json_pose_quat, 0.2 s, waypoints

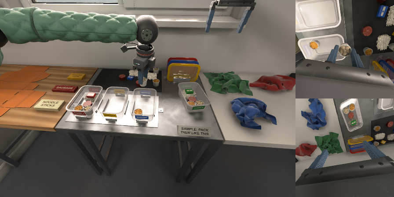R 710 -245 1138, 0 0 -100, 0 100 0, 110. L 636 69 938, 4 9 -100, 94 -35 1, 39. Head 5 42. Camera 145 6 1268, 73 6 -68, 8 -100 0
{"right": {"position": [0.710, -0.245, 1.138], "rotation": [0.001, 0.000, -1.000, 0.000], "gripper": 0.110}, "left": {"position": [0.636, 0.069, 0.938], "rotation": [0.025, -0.819, -0.572, -0.041], "gripper": 0.039}, "head": [0.081, 0.735]}

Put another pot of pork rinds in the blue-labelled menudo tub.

{"right": {"rotation": [0.000, 0.000, -1.000, 0.001]}, "left": {"position": [0.584, 0.056, 0.938], "rotation": [0.029, -0.775, -0.631, -0.033], "gripper": 0.036}}
